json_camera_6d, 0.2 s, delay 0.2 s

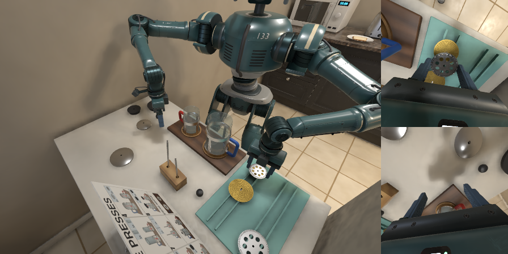R -139 -44 797, 1 73 68, -23 -66 71, 90. L 256 160 649, 0 73 68, 81 40 -43, 63. Base. Camera 1424, 0 -73 -68
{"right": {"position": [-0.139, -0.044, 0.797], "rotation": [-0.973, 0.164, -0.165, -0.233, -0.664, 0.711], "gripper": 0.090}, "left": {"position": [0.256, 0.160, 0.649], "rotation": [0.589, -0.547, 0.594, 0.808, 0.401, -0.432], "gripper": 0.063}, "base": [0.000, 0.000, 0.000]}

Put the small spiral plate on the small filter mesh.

{"right": {"position": [-0.139, -0.044, 0.797], "rotation": [-0.973, 0.164, -0.165, -0.233, -0.664, 0.711], "gripper": 0.090}, "left": {"position": [0.269, 0.163, 0.676], "rotation": [0.590, -0.549, 0.592, 0.808, 0.402, -0.432], "gripper": 0.059}, "base": [0.000, 0.000, 0.000]}
